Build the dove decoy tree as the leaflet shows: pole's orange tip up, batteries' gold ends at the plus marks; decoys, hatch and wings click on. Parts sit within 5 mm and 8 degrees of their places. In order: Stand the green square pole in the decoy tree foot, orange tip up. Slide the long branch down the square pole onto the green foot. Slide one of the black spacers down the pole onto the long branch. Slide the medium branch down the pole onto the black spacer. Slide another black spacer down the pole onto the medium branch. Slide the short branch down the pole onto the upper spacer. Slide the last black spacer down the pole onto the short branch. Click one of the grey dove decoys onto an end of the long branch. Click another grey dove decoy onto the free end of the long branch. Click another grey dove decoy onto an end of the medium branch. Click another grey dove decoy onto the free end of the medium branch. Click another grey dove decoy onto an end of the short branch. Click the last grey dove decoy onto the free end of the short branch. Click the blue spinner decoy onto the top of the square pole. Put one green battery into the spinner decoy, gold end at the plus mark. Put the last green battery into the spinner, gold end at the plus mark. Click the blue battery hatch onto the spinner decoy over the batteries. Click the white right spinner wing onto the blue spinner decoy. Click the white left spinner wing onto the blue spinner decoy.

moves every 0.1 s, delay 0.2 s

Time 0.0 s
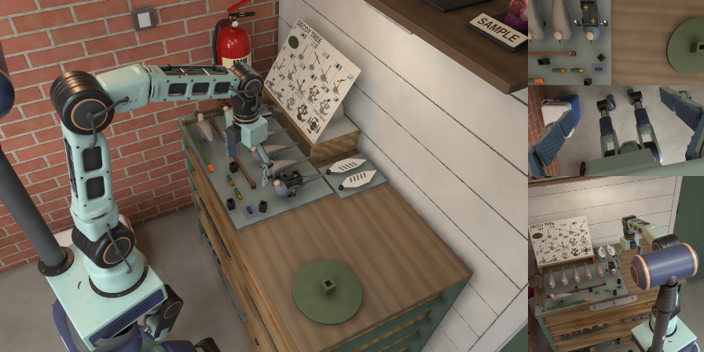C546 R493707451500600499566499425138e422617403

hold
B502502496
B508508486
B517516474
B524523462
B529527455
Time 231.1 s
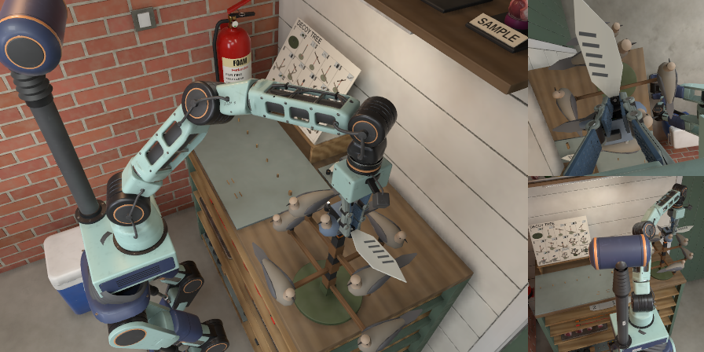C546 R551686388501600497413500450015e475637430

hold
R500500500500500499512
hold
R500500500
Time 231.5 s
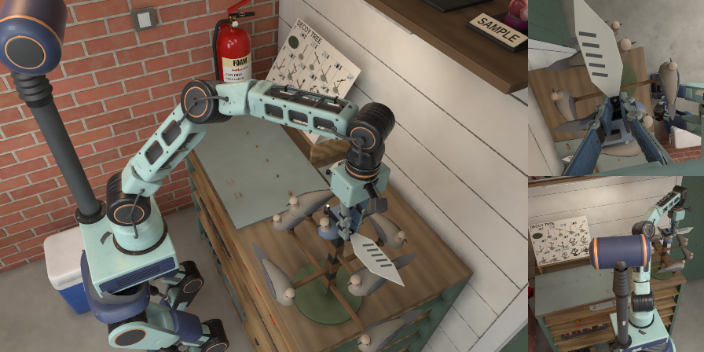C546 R551688387501600498413500451015e475636431

hold
hold
hold
R500486500
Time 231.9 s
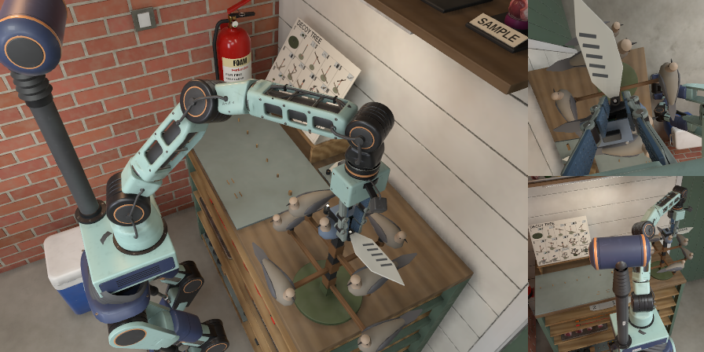C546 R551688387502600498413501451027e475636431

R500472501500499500505
R498465506501495500500
R496466515501490500500
R492476528500486500500
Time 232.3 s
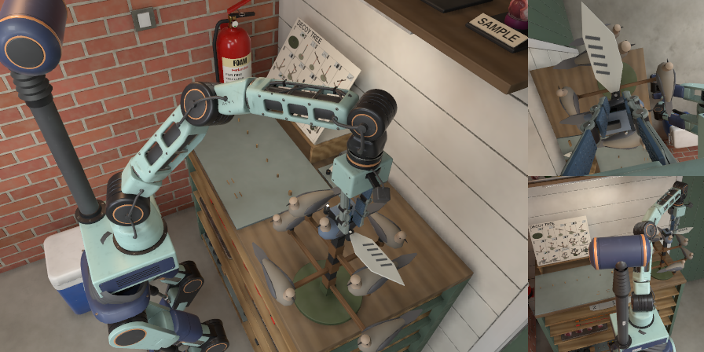C546 R551678389502600499415501448032e475636428

R490489540500484501500e483490521
R490503548500483501500e479488528
R492514549500484501500
R492520549500484500500
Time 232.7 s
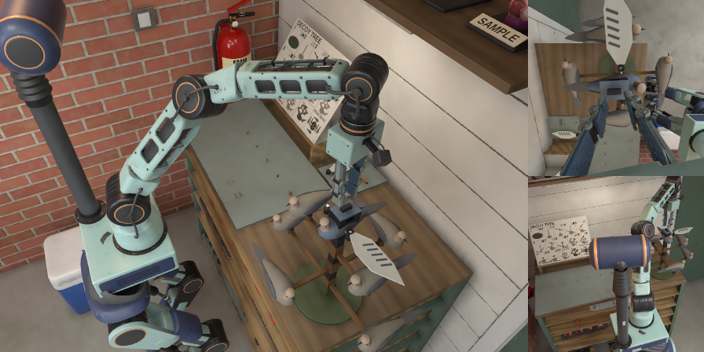C546 R547672404502600499429501430032e469632435

R494522548500485500500
R496525547500486501500
R498527547500487501500
R499527544501487500500
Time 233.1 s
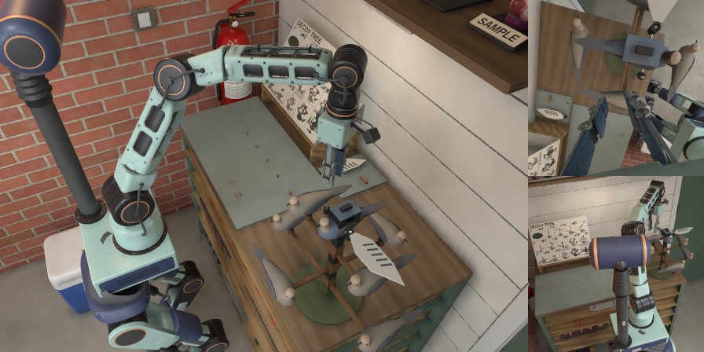C546 R544682426502600499447500415032e459628444

R500529544501487500500
R501530543500488500500
R502531543500488500500e500507518
R503531542500488500500e503509519
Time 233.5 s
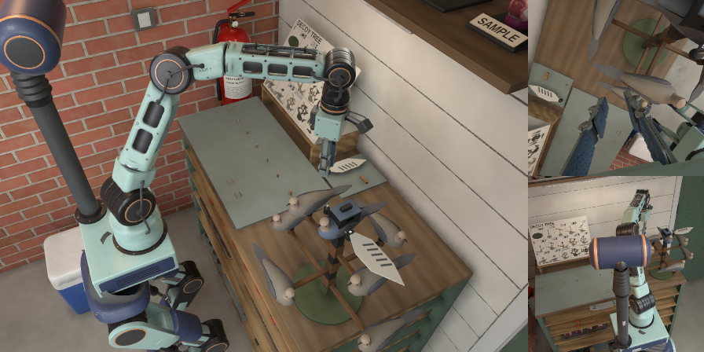C546 R545695445501600499465500406032e456628450

R504532542500488500500e506510518
R506531541501488500500
R506533542501488500500
R507534541500488500500
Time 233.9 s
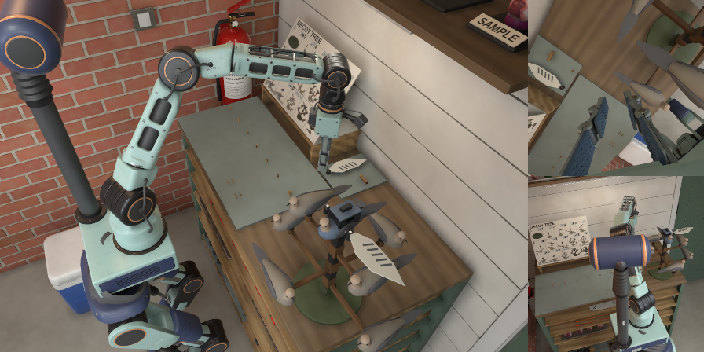C546 R546709464501600499483499401032e458633458

R507534540500488500500
R509535540501488499500
R510535539501488499500
R510534537500488500500
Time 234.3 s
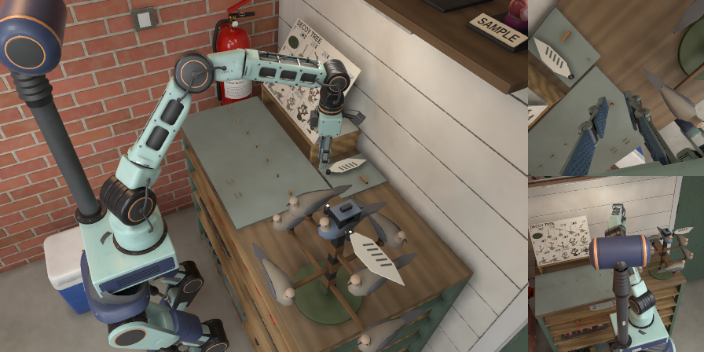C546 R550725482501600499501499400032e464641466

R511536538500488500500
R512536536501488499500
R513536534501487499500
R514538534500486500500
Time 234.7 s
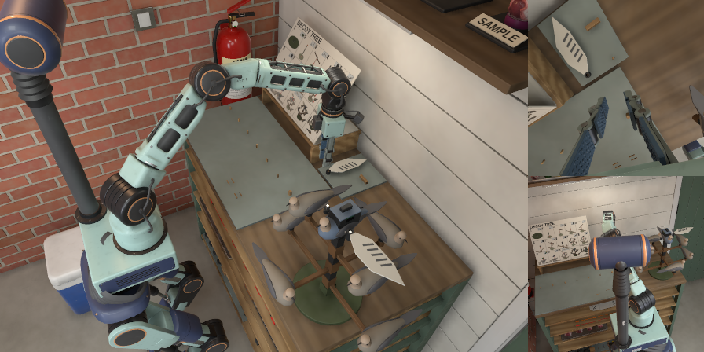C546 R554740498501600499520499402032e472653473

R513539532500486500500
R510532523501488499500
R507522513501491499500
R504511506501495499500
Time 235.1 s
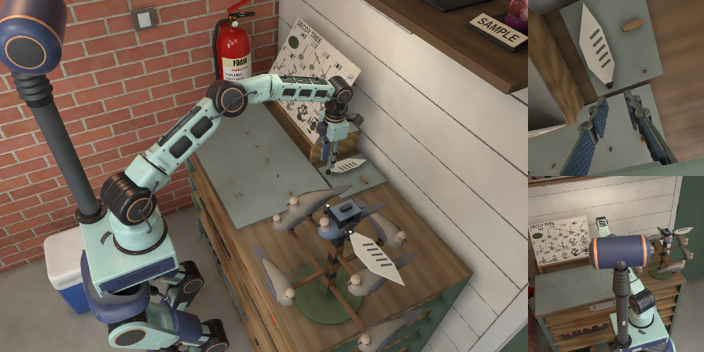C546 R560757512500600498540498408032e481670478

hold
hold
R500499500500500500500
R500500500
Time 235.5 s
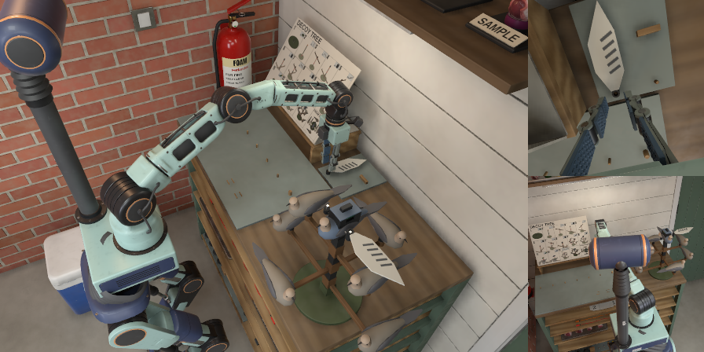C546 R561760513501600499544499410032e482672478

R500506499
R499515499e499506505
R499521499
R500521500
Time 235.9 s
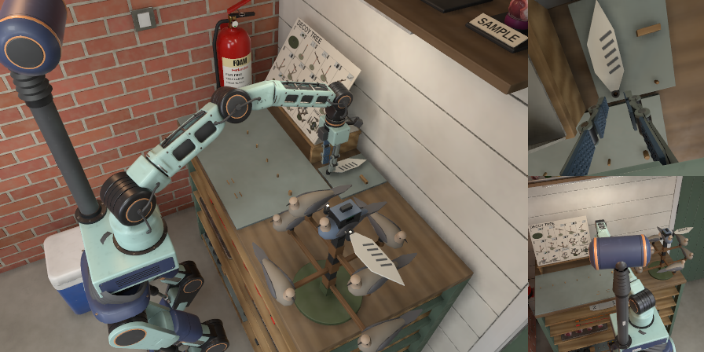C546 R560762513501600499544499410032e482673479

R500513500
R500506500
hold
hold
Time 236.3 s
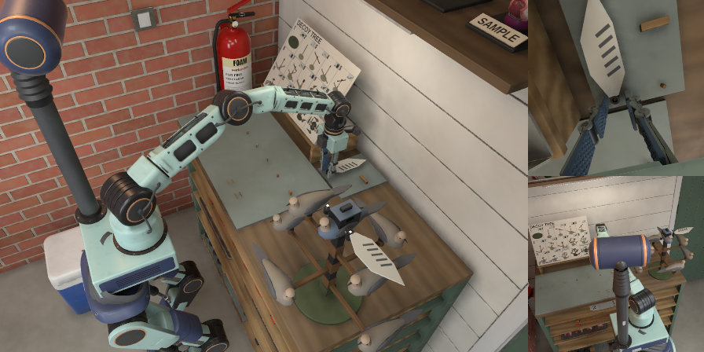C546 R560769513501600499544499410032e482676480

R500500500500500500468
hold
hold
hold
hold
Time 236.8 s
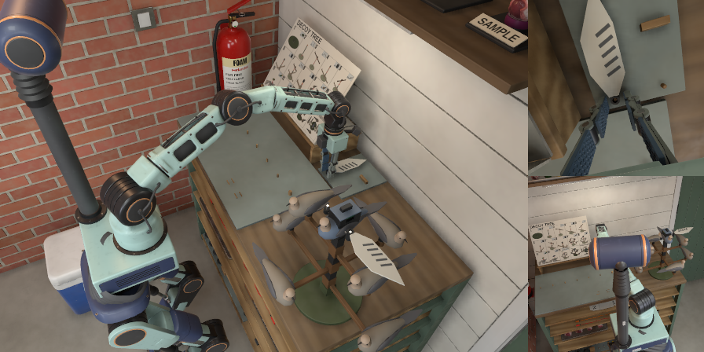C546 R560769513501600499544499410016e482676480

hold
hold
hold
hold
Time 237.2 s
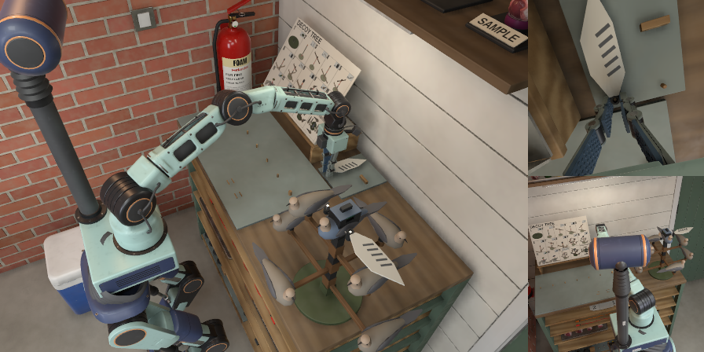C546 R560769513501600499544499410015e482676480

hold
R500487500500499500500
R499473498500497500500
R498463490500492500500
R497460481500487500500
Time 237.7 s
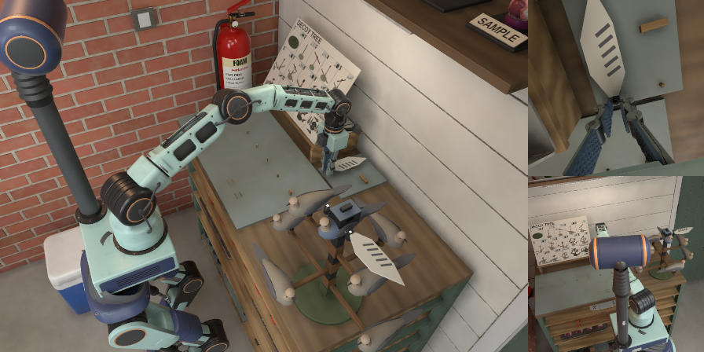C546 R560763513501600499546499411015e481673479

R496459472500484500500
R494460466499483500500
R493461463499483501500
R493462461499484501500
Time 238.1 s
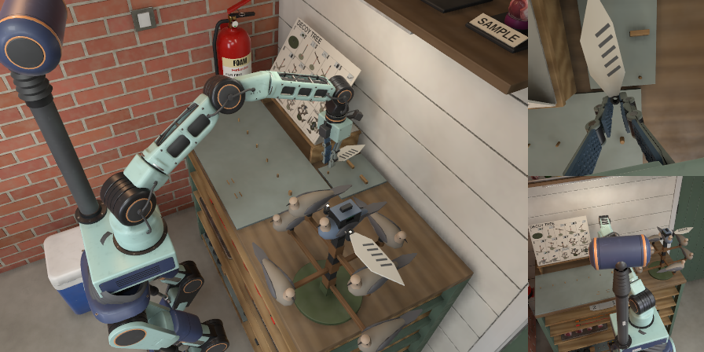C546 R558745501502600499565499424015e477657472

R494463460499484500500e487471480
R493464459499485500500e486473480
R492464458499485501500e487475478
R493465458499485501500
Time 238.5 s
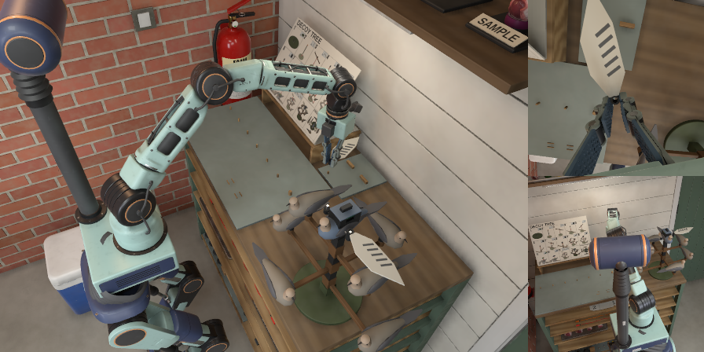C546 R555729484501600499581498441015e471644463

R493466457499484500500
R493467457499484500500
R493467457500485500500
R493468457500485500500
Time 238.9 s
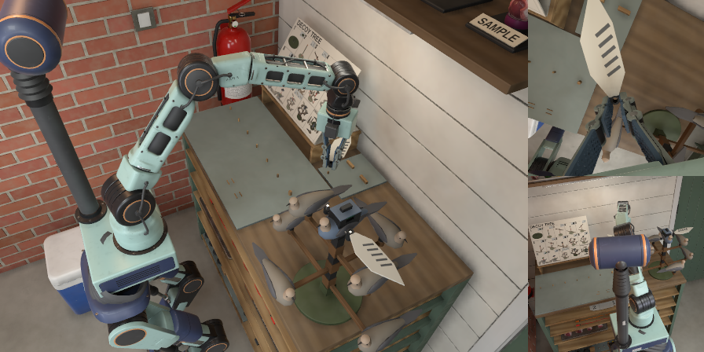C546 R552714465501600499593498462015e465634452

R492468456499484500500
R492469456499484500500
R493470455499484500500
R493471455499484500500
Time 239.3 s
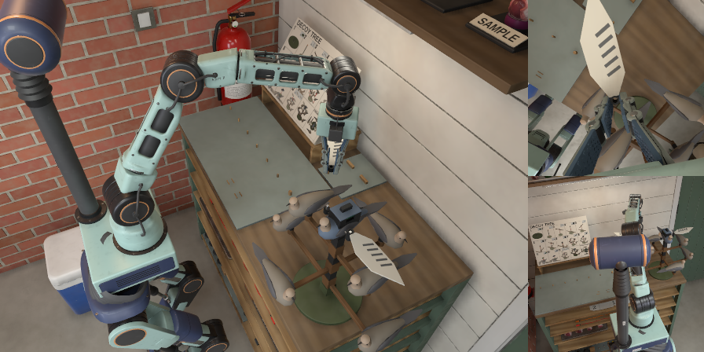C546 R549699446502600499599498486015e460627441

R493471455500483500500
R492472455500483500500
R492474455499482500500
R493476456499481500500
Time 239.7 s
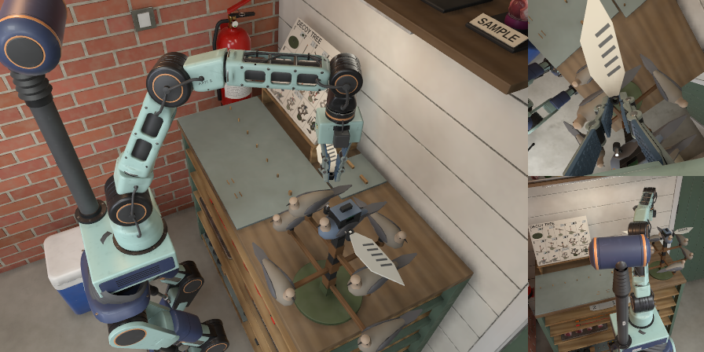C546 R545687425502600500599498511015e456625433

R494482460499481500500
R494488466500482500500
R496496477500485500500
R498503487499489500500
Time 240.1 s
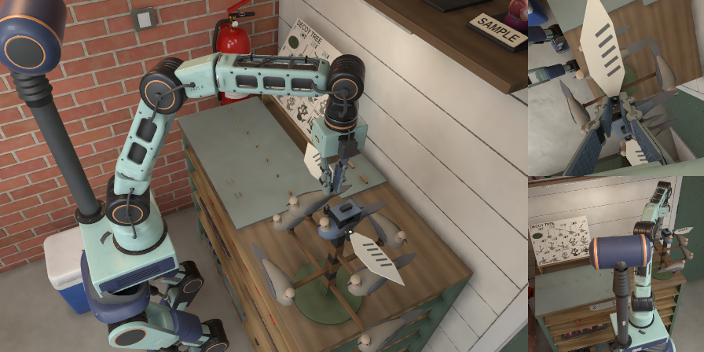C546 R542678408502600500592498539015e456624426

R500504495499494500500
hold
hold
R500509500500500501500
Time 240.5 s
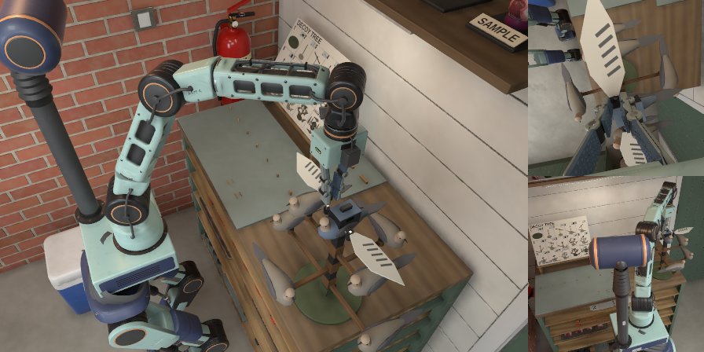C546 R542679404502600500587498549015e456624425

R500517500
R500517500
R499513501
R500512500
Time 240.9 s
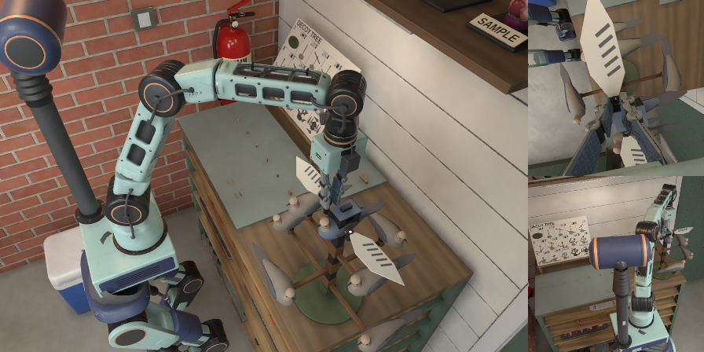C546 R542685404501600500587499549015e456624425

R501514500
R500515500e500501504
R500517500
R502517499
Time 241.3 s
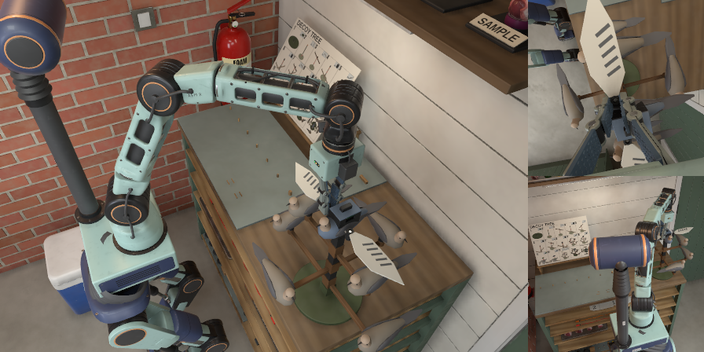C546 R541688404502600500587499549015e455624426

R503516498499500501500
R503509498
R503502499
R502496499
